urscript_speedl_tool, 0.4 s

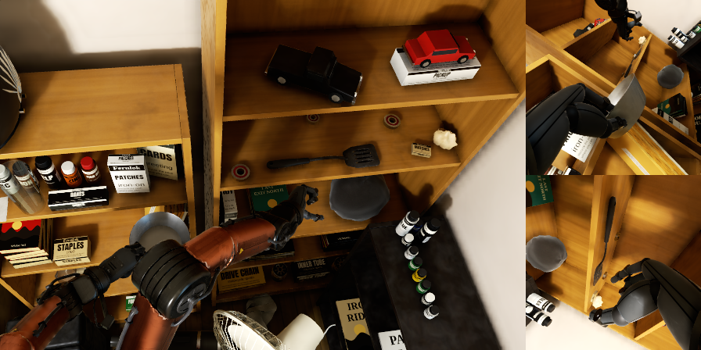R 232 1009 543, 82 56 13, -15 0 99, 35, tips 13 7 105, 13 72 105, 6 36 63, -9 34 56. L -184 1077 409, 33 83 45, -60 55 -58, 0, tips 13 -34 104, 18 -44 106, 2 -42 105, -10 -46 101. Camera 2214, 8 85 52, 100 -10 0

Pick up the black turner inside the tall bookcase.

speedl(in_tool([0.022, -0.001, 0.014, 0.00, 0.00, 0.00]), a=5) # right
rq_move(145) # right
set_thumb([0.000, 0.000, 0.000]) # right
set_index([0.000, 0.000, 0.000]) # right
set_middle([0.000, 0.000, 0.000]) # right
set_ring([0.000, 0.000, 0.000]) # right
speedl(in_tool([0.002, 0.015, 0.021, 0.00, 0.00, 0.00]), a=5) # left
rq_move(255) # left
set_thumb([0.000, 0.000, 0.000]) # left
set_index([0.000, 0.000, 0.000]) # left
set_middle([0.000, 0.000, 0.000]) # left
set_ring([0.000, 0.000, 0.000]) # left
